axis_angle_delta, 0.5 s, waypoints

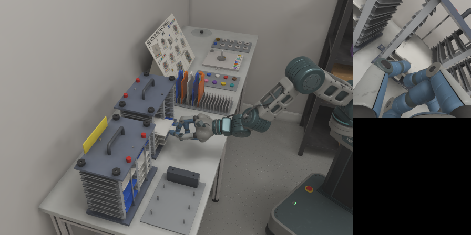R 684 -486 121, 52 -80 -29, -84 -54 -2, 22, tips 0 -18 159, -7 0 143, 0 24 157, 23 0 99. Base. Camera 1333 257 951, -52 -59 -62, -75 66 1

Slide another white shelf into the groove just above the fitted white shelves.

position: 2.4 -3.9 0.0; rotation: 0.91 0.14 -0.39 0.5; gripper: 0.7; thumb: 0.0 1.4 -0.8; index: 1.3 0.0 0.9; middle: 0.0 -2.1 -1.0; ring: 0.0 0.0 0.0
base: 0.0 0.0 0.0
